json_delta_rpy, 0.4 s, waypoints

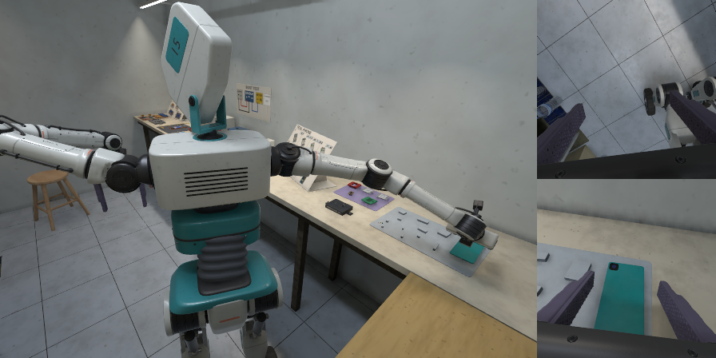R -194 -897 867, 33 -76 -57, -92 -39 -1, 96. L 287 326 914, 0 0 -100, 0 -100 0, 128. Base. Camera -704 60 1446, 86 -28 -42, -29 -96 2

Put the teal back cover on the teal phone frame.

{"right": {"position": {"x": 0.1, "y": 0.2, "z": -17.6}, "rotation": {"roll": 0.2, "pitch": 0.3, "yaw": -0.3}}, "left": {"position": {"x": 0.3, "y": -0.1, "z": 0.0}, "rotation": {"roll": 0.1, "pitch": 0.0, "yaw": 0.0}}, "base": {"forward": 0.0, "left": 0.1, "turn_left": 0.0}}
